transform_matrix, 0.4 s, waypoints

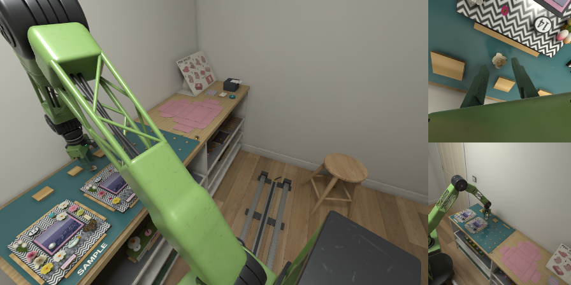R 828 73 51, 0 0 -100, -82 58 0, 46. Base. Camera -3 131 671, 52 -58 -63, -74 -67 0
matrix: -0.579 -0.815 0.001 0.828 -0.815 0.579 0.002 0.073 -0.002 0.001 -1.000 0.051; gripper: 0.046
base: 0.000 0.000 0.000

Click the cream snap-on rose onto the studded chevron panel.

matrix: -0.593 -0.805 0.001 0.828 -0.805 0.593 0.002 0.073 -0.002 0.001 -1.000 0.022
